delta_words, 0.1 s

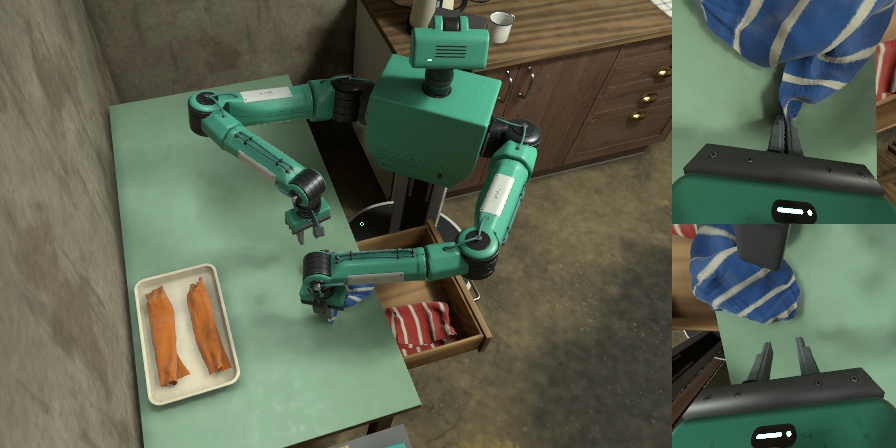R -47 1234 879, 0 100 1, -87 1 -50, 34. L 9 1319 691, 13 99 -2, 96 -13 -25, 2. Base. Camera 2139, 2 80 60, 100 -2 0

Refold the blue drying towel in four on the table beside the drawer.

R right 2 down 13 near 18 tipaway 1 cw 3 tipright 1 L right 8 up 11 near 4 tipaway 2 ccw 4 tipleft 2 open 2 B500500500
